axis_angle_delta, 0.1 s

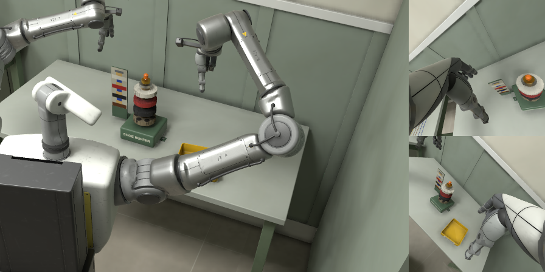R 397 -348 1207, 0 0 -100, 100 0 0, 71, tips 9 -10 133, 16 108 136, 7 47 81, -11 42 75. L 674 9 1153, 0 0 -100, -100 0 0, 104, tips 9 10 133, 25 -112 135, 7 -113 135, -11 -113 131. Base. Camera -850 -347 1929, 80 -2 -60, 5 -99 10

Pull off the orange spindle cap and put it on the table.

right position: 0.0 -0.1 0.0; rotation: -0.03 1.00 0.05 0.1; gripper: 7.2; thumb: 0.0 0.0 0.0; index: 0.0 0.5 -0.2; ring: 0.0 0.1 -0.4
left rotation: 0.04 1.00 -0.02 0.1
base: 0.0 0.0 0.0
